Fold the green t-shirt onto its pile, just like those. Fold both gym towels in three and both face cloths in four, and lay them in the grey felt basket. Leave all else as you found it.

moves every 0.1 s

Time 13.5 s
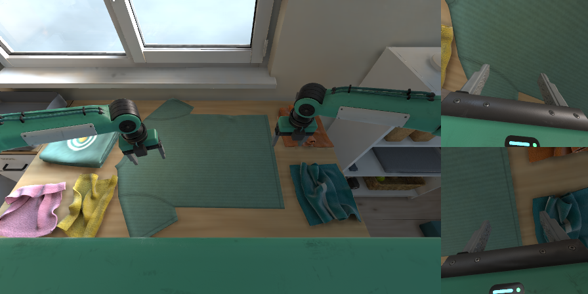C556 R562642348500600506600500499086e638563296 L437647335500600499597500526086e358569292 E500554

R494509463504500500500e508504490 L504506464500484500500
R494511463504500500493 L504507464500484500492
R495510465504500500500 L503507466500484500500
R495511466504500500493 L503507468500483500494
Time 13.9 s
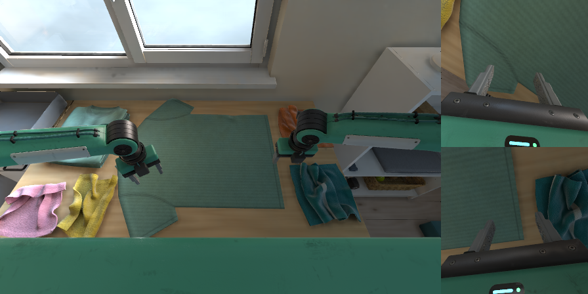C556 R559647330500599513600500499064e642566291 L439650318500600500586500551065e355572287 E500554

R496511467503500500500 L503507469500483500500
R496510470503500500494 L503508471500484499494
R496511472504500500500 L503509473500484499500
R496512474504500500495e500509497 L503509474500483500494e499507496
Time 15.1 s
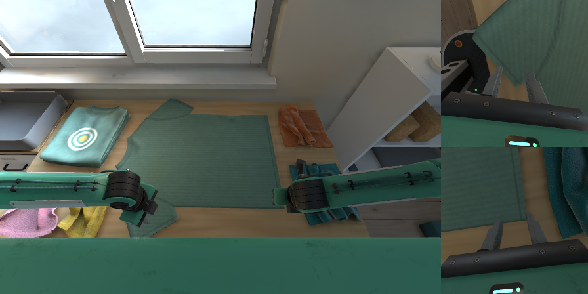C556 R554663303501595531600500499042e642582285 L442664291500600500525500597042e353585278 E500554

R499512495503500500500 L501511491500485500500
R500512497503500500496 L501511494500486500496
R500512498e497505502 L501511496500491500500
R500512499 L501512496500495500500
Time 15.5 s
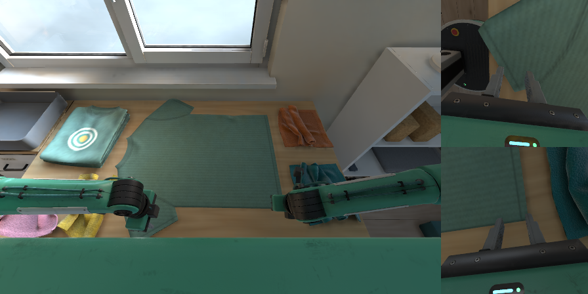C556 R554669302501594534600500499038e641586285 L442669288500600500508500600038e354588278 E500554

R500510500 L501512497501496500500
R500509499 L501511497501497500500e501511494
R500508499 L500509498500498500500e500511492
R500507500 L500508498500498500500e500510493
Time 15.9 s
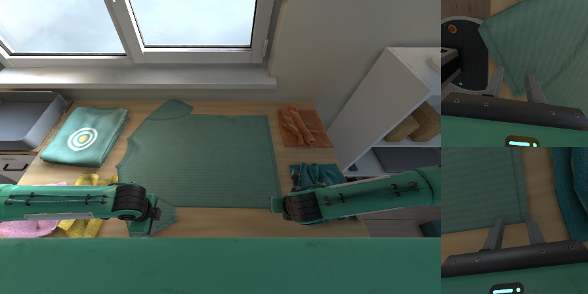C556 R554673302501594534600500499038e640588285 L442674287500600500503500600038e354593275 E500554

R500506500 L501506499e501508495
R500504500 L501504499500499500500e501506496
R500502499 L500503499
R500501499 L500502499500499500500
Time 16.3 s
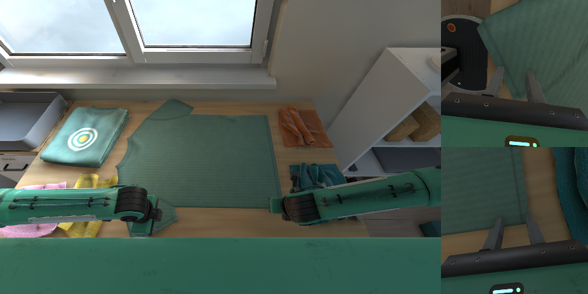C556 R554675303501594534600500499038e640589285 L442676287500600500502500600038e355596273 E500554

hold
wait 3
L499499499
R500499498
L500499499
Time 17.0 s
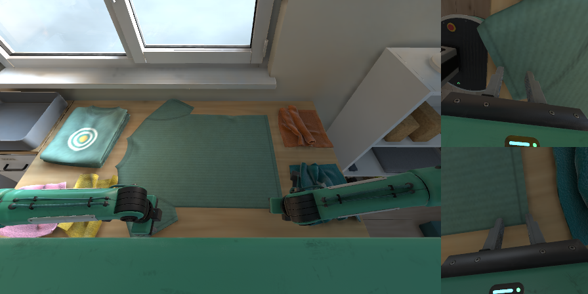C556 R554676302501594534600500499038e640589285 L442676287500600500501500600038e354596273 E500554

hold
hold
R500501500 L500501499
R500504502 L500504499
R500505503 L500505499
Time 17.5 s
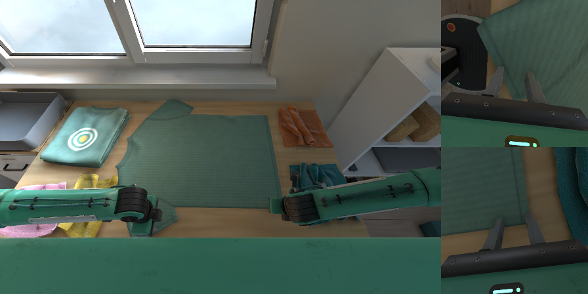C556 R554676303501594534600500499038e639590286 L442677287500600500501500600038e355596273 E500554

R500505503 L500505499
R500504502 L500505499
R500503501 L500503499
R500502500500500501497 L500502499
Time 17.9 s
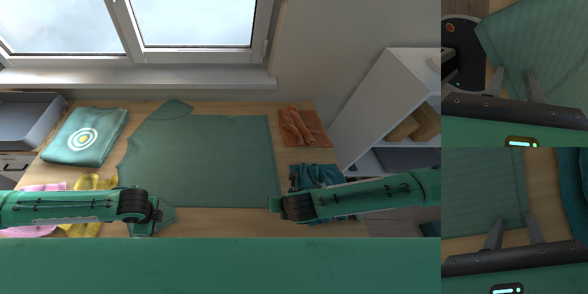C556 R554679304501594534600500499038e639590286 L442679287500600500501500600038e355597273 E500554

R500502500 L500502499500500499497
L500502499500500499508
L500502499500500500500
hold
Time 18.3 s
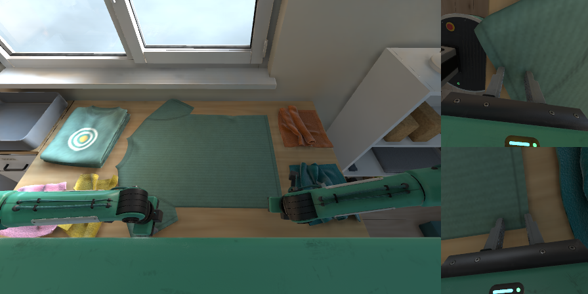C556 R554679304500594534600500499035e639590286 L442680287501600500501500600036e355597273 E500554

hold
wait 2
R500502500500500500492 L500502500500500500492
R498502500 L500502502
R497502500500501500490 L500501503501500500490
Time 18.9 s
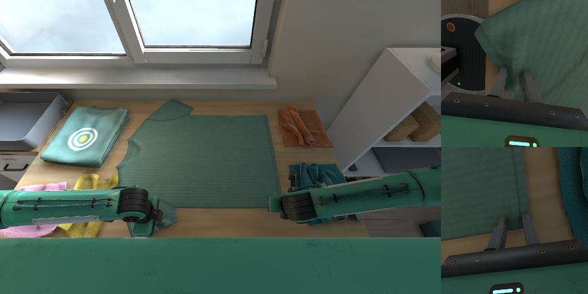C556 R554679305500594534600500499028e639591286 L442680287501600499502501600028e355597273 E500554

R496502499 L500501504
R496502499500500500490 L500502503500500500494
R497502499500500500490 L499502504
R497502499500500500497 L499501504501500500494
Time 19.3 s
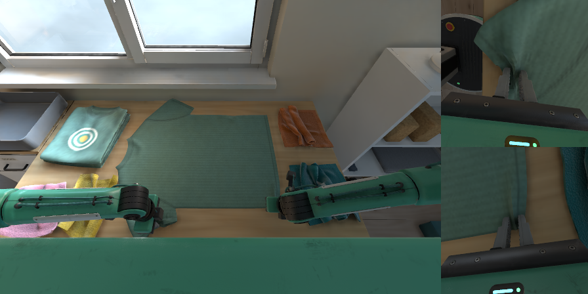C556 R552679305501594534600500498014e637592287 L442680289501600499502501600017e355597274 E500554

R497502499 L500501503
R497502499500500501495 L500502503500500501496
R496502499 L500502504
R497502500 L500501503501500500495
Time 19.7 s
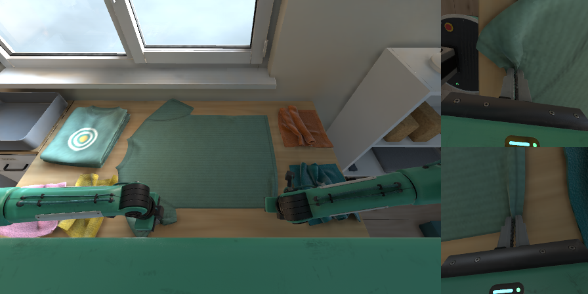C556 R551679305500594535600500498005e636593288 L442680290500600500502500600004e356597275 E500554

R497502500 L499501502
L499502501
R499502499 L500502501
hold
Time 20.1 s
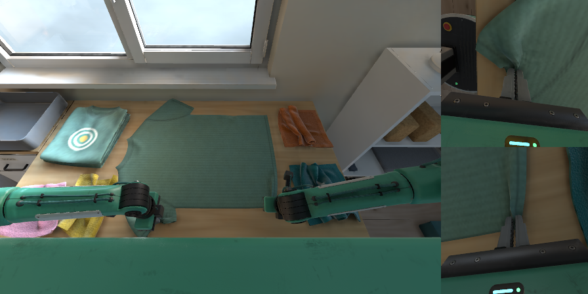C556 R550679305500594535600500498005e636593289 L442680291500600500502500600003e355597274 E500554

hold
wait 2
L500500501500500500500
R500500500499500500500 L499498501
R500498500497500500500 L499495502499500500500
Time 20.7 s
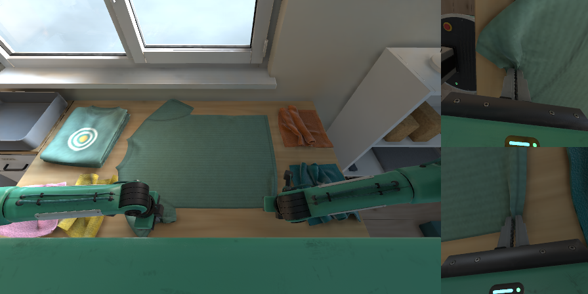C556 R550678305501594533600500498005e636593288 L442679292500600500502500600003e355597274 E500554

R500496501497500500500 L500491503498500500500
R501493503496500500500 L501487504497500500500
R501490504494500500500 L501484505497500500500
R500488504493500500500 L500481508497500500500
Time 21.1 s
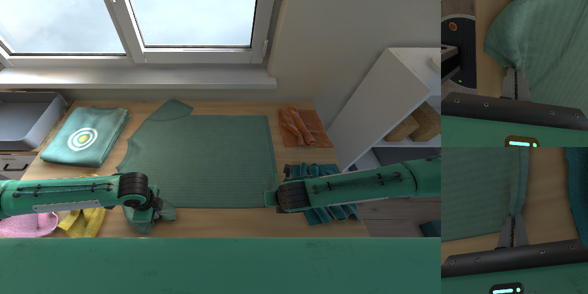C556 R550676306500596527600500498005e636590290 L442674294500600496502504600003e355595276 E500554

R500487506492500500500 L500478511496500500500
R500486509491500500500 L500476514495500501500
R500485510490500500500 L500475517494500501500
R500484512489500500500 L500474520494500500500
